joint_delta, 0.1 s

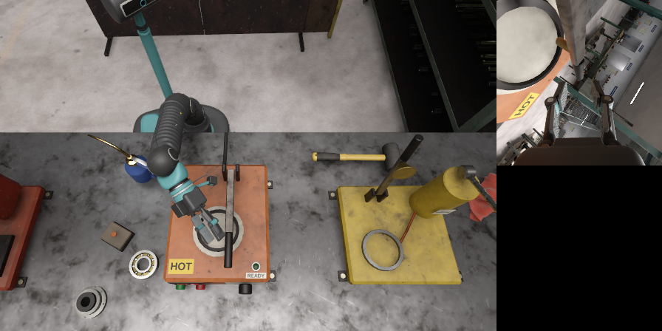R joints 92 27 36 -148 -60 30, 139 -732 222, 42 -80 -43, 60 -10 79, 43. Torso joints 147. Camera 208 -902 994, 6 42 -91, 99 -16 0

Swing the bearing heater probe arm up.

R482507513489528501500
